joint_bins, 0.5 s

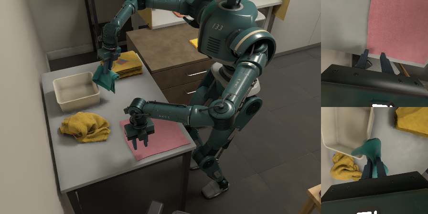R joints 90 43 -95 93 80 -77 113, 543 -210 159, 22 0 -98, -85 -48 -20, 13. L joints 73 38 -84 80 78 -82 -49, 530 222 64, 1 0 -100, -100 1 -1, 35. Torso joints 393. Base. Camera 745 963 988, -28 -68 -68, -92 38 0

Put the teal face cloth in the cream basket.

118 113 137 75 120 145 146 18 128 128 128 128 128 128 128 80 128 128 128 128
